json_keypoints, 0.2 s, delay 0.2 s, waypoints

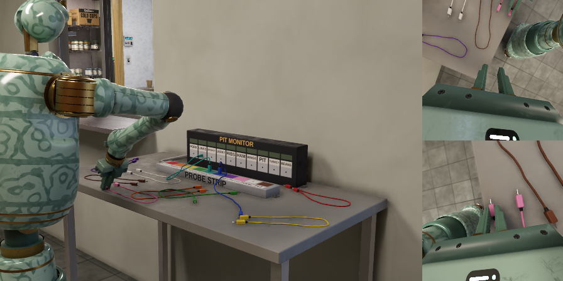R 373 105 835, 0 50 -87, 100 0 0, 11. L 367 366 1083, 6 -29 -96, -98 -22 0, 23. Base. Camera -594 -1349 1311, 72 68 -18, 69 -73 0
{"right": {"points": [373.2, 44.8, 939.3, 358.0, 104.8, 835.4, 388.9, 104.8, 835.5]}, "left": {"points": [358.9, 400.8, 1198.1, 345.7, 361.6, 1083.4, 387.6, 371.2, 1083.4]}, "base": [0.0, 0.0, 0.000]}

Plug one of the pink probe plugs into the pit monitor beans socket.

{"right": {"points": [377.5, 30.0, 996.2, 367.9, 89.5, 892.0, 387.9, 89.4, 892.0]}, "left": {"points": [359.5, 401.2, 1198.3, 346.6, 362.0, 1083.6, 388.4, 371.9, 1083.5]}, "base": [0.4, -0.1, 0.000]}
